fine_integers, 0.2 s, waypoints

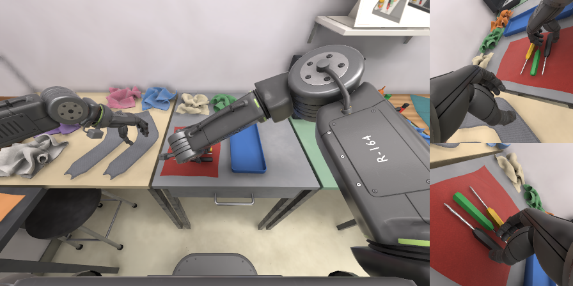R 465 58 810, 0 -14 -99, 100 -3 1, 25, tips 13 20 105, 18 58 105, 3 58 105, -11 58 102, -23 60 92. L 482 262 893, 0 0 -100, -75 66 0, 40, tips 13 -13 105, 18 -65 105, 3 -66 105, -11 -66 102, -23 -68 92. Base. Head 0 49. Camera 132 2 1269, 66 0 -75, 0 -100 0
46484,5801,80978,21813,21127,-1480,2537,1274,2035,10492,1751,5846,10518,337,5817,10545,-1068,5846,10173,-2305,6024,9183,48165,26174,89290,13010,-28577,43,3998,1274,-1300,10456,1756,-6525,10548,302,-6591,10528,-1063,-6627,10224,-2289,-6759,9208,0,0,0,6,8516

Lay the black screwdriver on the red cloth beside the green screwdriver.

46454,5906,82414,21892,21218,-1510,3227,1274,1535,10492,1751,6246,10518,337,6317,10545,-1068,6346,10173,-2305,6524,9183,48161,26181,89296,13013,-28579,40,3998,1284,-1276,10456,1754,-6542,10549,305,-6600,10525,-1057,-6558,10247,-2284,-6778,9206,-20,6,1,4,8516
